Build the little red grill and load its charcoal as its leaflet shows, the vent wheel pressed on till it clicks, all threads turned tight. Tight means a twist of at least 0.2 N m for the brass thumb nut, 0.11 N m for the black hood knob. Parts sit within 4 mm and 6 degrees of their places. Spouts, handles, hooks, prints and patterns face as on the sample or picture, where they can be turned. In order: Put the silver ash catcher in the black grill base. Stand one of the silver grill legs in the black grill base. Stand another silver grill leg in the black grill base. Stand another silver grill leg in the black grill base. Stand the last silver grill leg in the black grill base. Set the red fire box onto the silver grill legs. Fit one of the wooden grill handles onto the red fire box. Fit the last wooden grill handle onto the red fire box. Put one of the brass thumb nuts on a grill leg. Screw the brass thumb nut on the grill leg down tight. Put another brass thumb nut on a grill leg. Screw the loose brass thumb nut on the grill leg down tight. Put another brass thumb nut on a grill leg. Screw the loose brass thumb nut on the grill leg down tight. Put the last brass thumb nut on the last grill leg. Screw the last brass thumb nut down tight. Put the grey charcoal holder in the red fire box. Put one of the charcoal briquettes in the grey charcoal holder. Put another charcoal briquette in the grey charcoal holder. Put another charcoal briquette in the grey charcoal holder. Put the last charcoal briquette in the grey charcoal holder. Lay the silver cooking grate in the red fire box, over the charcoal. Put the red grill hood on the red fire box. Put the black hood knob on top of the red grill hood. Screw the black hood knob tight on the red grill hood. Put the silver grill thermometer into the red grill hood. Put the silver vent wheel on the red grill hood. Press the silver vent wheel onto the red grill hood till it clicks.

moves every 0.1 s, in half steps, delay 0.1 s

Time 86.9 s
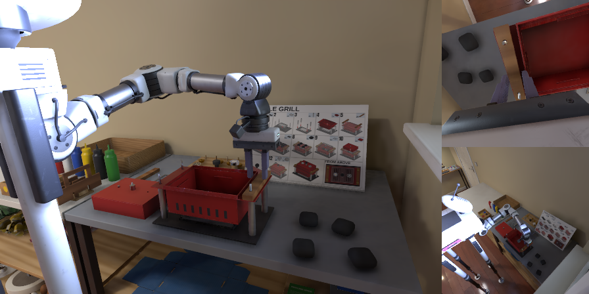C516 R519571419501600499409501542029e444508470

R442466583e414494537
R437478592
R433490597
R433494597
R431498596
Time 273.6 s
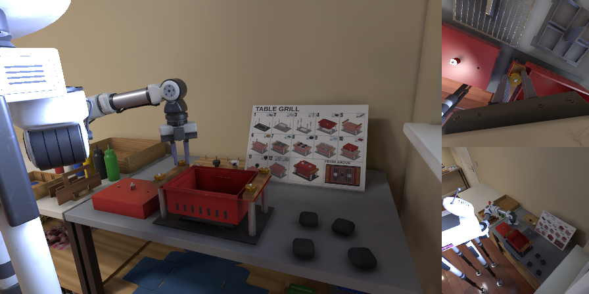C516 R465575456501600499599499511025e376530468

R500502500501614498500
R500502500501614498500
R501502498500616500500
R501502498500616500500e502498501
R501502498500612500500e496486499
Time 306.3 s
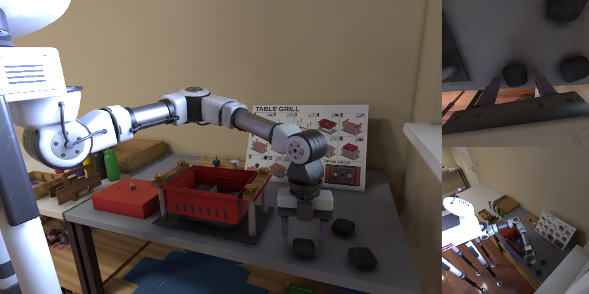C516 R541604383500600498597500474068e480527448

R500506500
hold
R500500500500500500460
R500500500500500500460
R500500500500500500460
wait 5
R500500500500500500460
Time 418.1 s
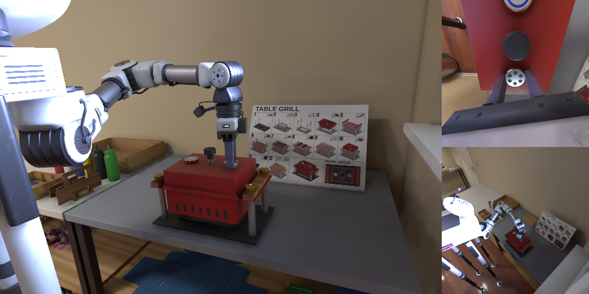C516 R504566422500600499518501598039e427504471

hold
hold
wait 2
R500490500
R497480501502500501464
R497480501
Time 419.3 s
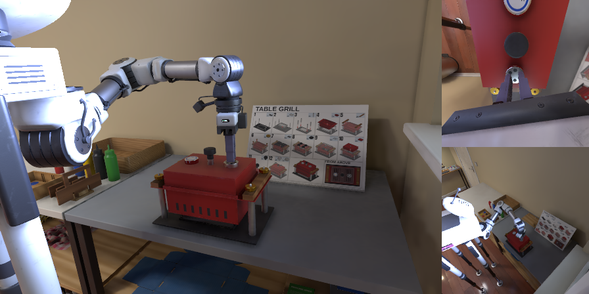C516 R504562422500600500518500598014e427503470

R500506500
R500512500
R500514500
R500514500
R500520500
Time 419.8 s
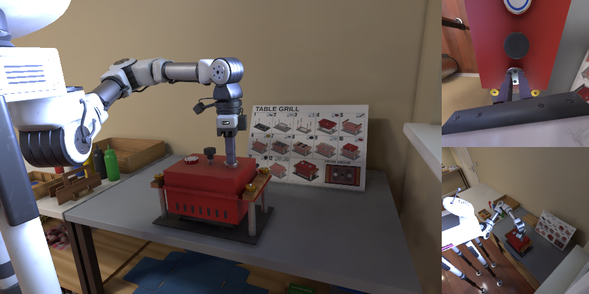C516 R504564422500600500518500598014e427503470

R500524500
R500526500
R500528500
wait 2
R500522500
R500514500
R500506500
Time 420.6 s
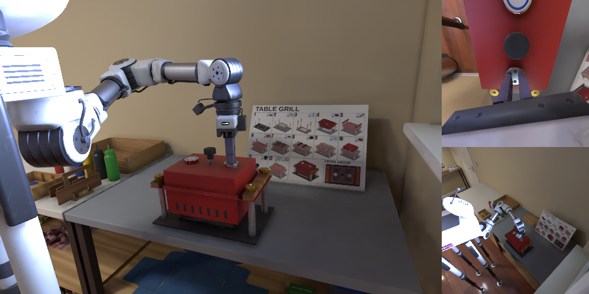C516 R504564422500600500518500598014e427503470

R500498500500500500537
R500490500
R500484500
R500486500
R500492500
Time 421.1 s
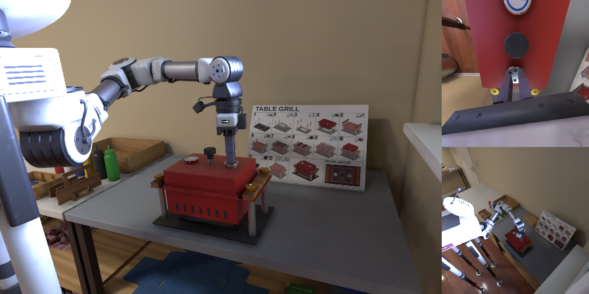C516 R504562422500600500518500598014e427502470

R500496500
hold
hold
hold
hold
R498482499
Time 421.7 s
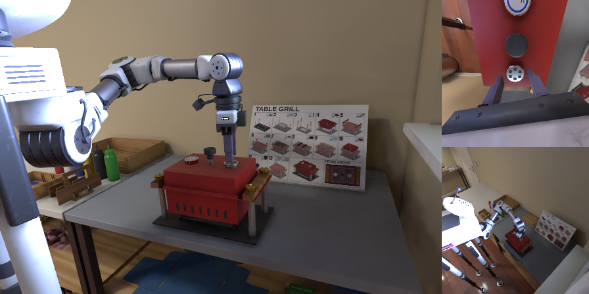C516 R504561422500600500518500598051e427502470

R494462498500500500540
R484438492498500499540
R469424486498500499540
R454414481500500500540
R446412478500500500537
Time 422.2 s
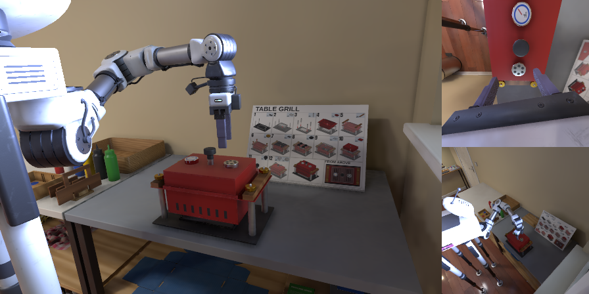C516 R498546420501600499518501598088e422496468

R449418477
R454430481
R465448485
R478466490
R489484496
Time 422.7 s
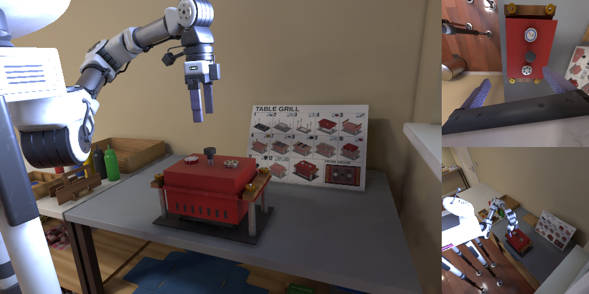C516 R488531416501600499518500598110e415490465

hold
hold
hold
hold
hold
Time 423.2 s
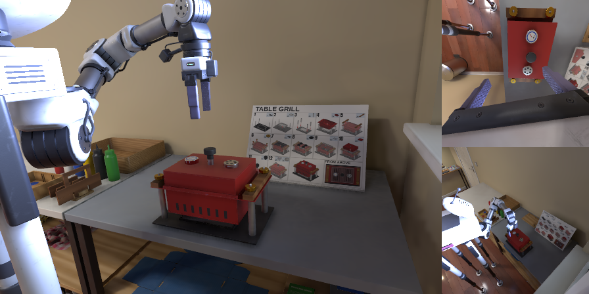C516 R487530415500600499518501598110e414490465

hold
hold
hold
hold
hold
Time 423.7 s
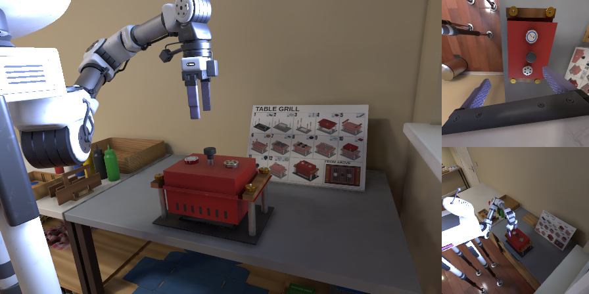C516 R487530415500600499518501598110e414490465

done
